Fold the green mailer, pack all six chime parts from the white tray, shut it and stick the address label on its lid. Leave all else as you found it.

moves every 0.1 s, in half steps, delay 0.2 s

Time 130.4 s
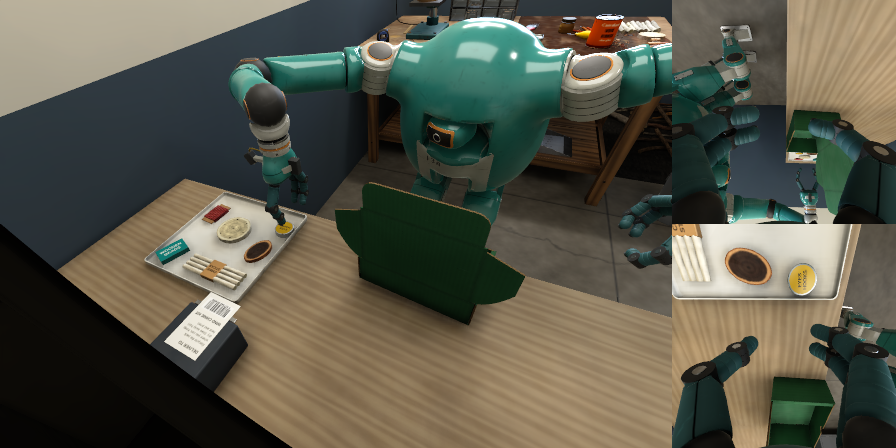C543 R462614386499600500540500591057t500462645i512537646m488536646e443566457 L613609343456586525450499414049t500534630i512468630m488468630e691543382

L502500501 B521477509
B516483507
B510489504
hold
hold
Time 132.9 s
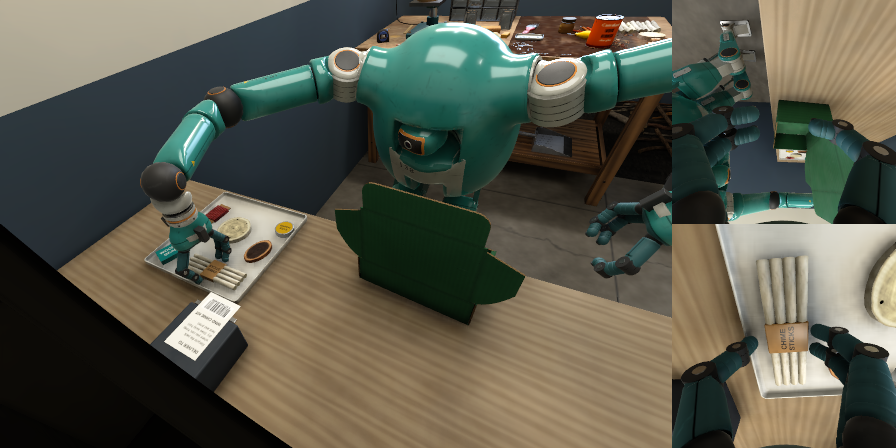C543 R415639369500600499548500588056t500463645i512537646m488537646e424577443 L599609340456586523453500412049t500534630i512468630m488468630e674543381

hold
Rt500504500i500496500m500496500
Rt500505500m500495500
R500504500499500502500
Rt500505500i500495500m500495500
Rt500505500m500495500
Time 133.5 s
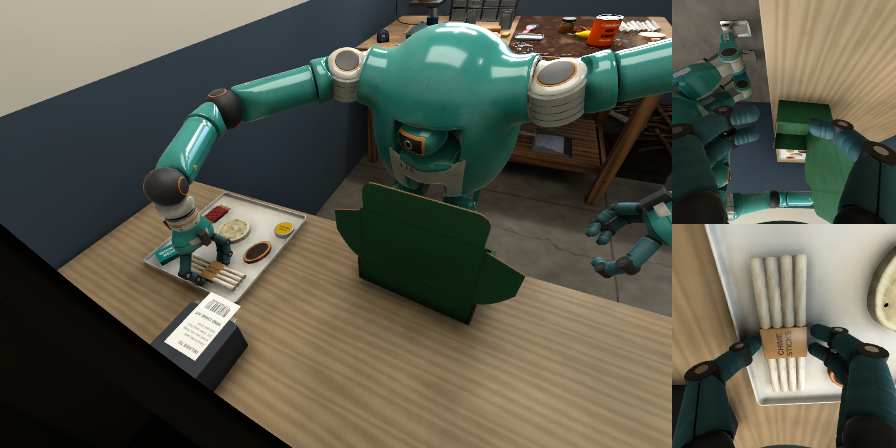C543 R415641369500600500548500588051t500466645i512536646m488534646e424578443 L599609340456586523453500412049t500534630i512468630m488468630e674543381

Rt500505500i500496500
Rt500499500i500496500m500500501
Rt500499500i500496501
Rt500503499i500499500m500498500
Rt500509498i500497500m500495499
Rt500513497i500494499m500492499
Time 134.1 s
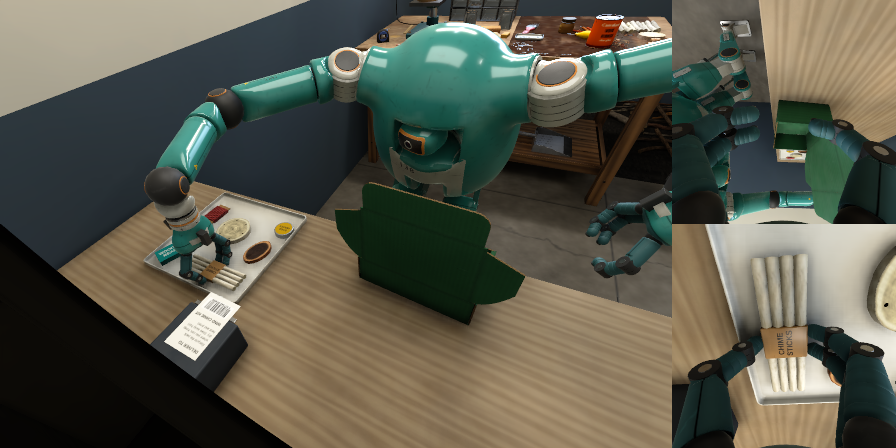C543 R415640369499600499548501588046t500469646i512532646m488533647e424578443 L599609340456586523453499412049t500534630i512468630m488468630e674543381

Ri500493499m500491499
Ri500492499
Rm500490499
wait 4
R500500500
R500472500
R506442502
R526436508
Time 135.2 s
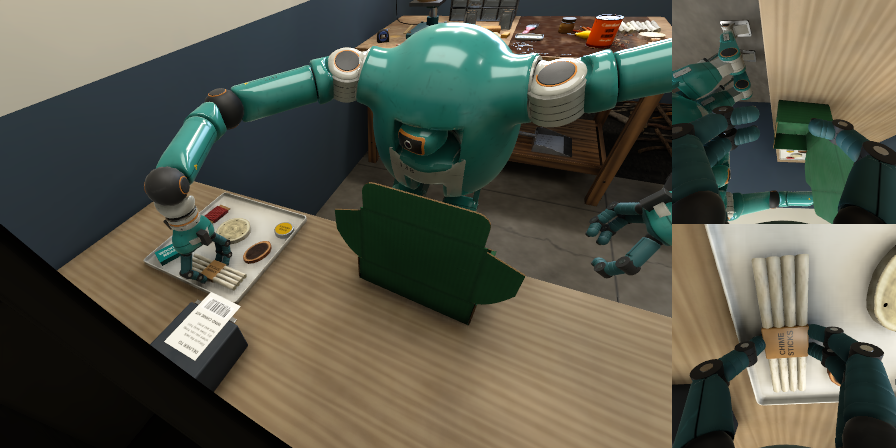C543 R415640369500600500548500588043t500472645i512532646m488532647e424578443 L599609340456586523453500412049t500534630i512468630m488468630e674543381

R552450519
R583466531501502498500
R609476539501504498500
R620482544503504499500e495482521
R622482545503504499500
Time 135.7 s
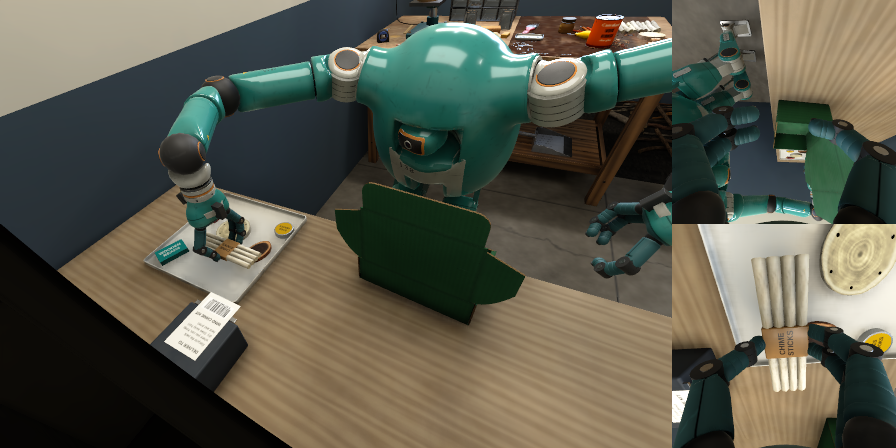C543 R429627374499600499549501587043t500472645i512532646m488532647e423572448 L599609340456586523453500412049t500534630i512468630m488468630e674543381

R621482543501504498500
R621482543501504498500
R622482545
R621482543501502498500
R620482534501504498500
